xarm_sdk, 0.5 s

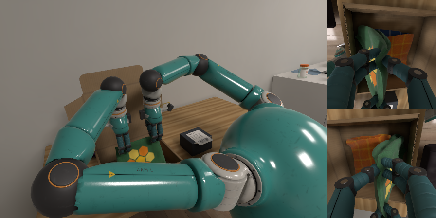R 407 119 986, 16 -7 -98, -90 40 -18, 0, tips 0 -10 145, 12 7 146, -12 7 147. L 459 228 985, 16 -7 -98, 89 -41 17, 0, tips 0 8 145, 12 -9 146, -12 -10 146. Base. Camera -27 561 1362, 59 -71 -39, -79 -61 -9
right.set_servo_cartesian([406.8, 118.5, 986.1, -169.9, -0.1, -113.9])
right.set_gripper_position(0)
right.move_thumb(0.0, -9.5, 145.4)
right.move_index(11.5, 6.9, 145.8)
right.move_middle(-11.5, 7.2, 146.7)
left.set_servo_cartesian([459.1, 227.6, 985.4, 170.0, -0.3, 65.1])
left.set_gripper_position(0)
left.move_thumb(0.0, 7.6, 145.1)
left.move_index(11.5, -9.3, 146.5)
left.move_middle(-11.5, -9.6, 146.1)
base.move(0.0, 0.0, 0.0)

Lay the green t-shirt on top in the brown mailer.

right.set_servo_cartesian([424.2, 109.8, 971.0, -169.2, -0.3, -113.9])
right.move_thumb(0.0, 18.1, 127.8)
right.move_index(11.5, -12.7, 134.8)
right.move_middle(-11.5, -15.7, 134.2)
left.set_servo_cartesian([476.4, 219.2, 970.4, 169.1, -0.3, 65.1])
left.move_thumb(0.0, -19.4, 127.9)
left.move_index(11.5, 12.9, 135.1)
left.move_middle(-11.5, 11.0, 135.1)
base.move(0.0, -0.1, 0.0)
